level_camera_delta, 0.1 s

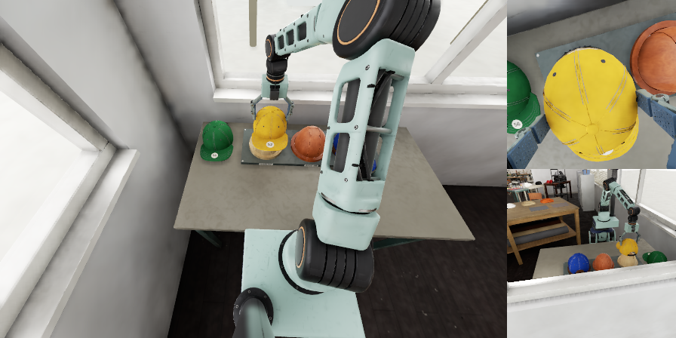R 77 520 593, 0 100 0, 100 0 -4, 133. Base. Camera 730, 0 85 53, 100 0 0

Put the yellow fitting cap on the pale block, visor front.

R490524504501500501477 B500500500
